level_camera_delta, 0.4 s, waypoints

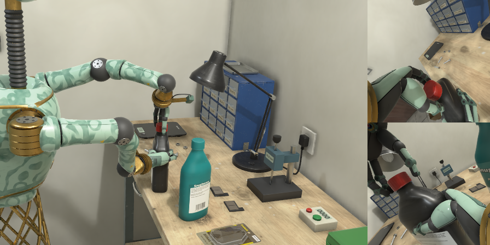R -43 598 1361, 0 18 98, 100 1 0, 53, tips 13 5 106, 18 71 107, 4 70 106. L -46 508 1360, 0 100 0, 27 0 -96, 56, tips 13 -5 105, 18 -73 105, 3 -73 105. Camera 726, 2 34 94, 100 -6 0

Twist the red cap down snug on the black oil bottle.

R500500499500500500485t501518500i500494501m500491498 L500500501500500500487t499494500i500509500m500508500
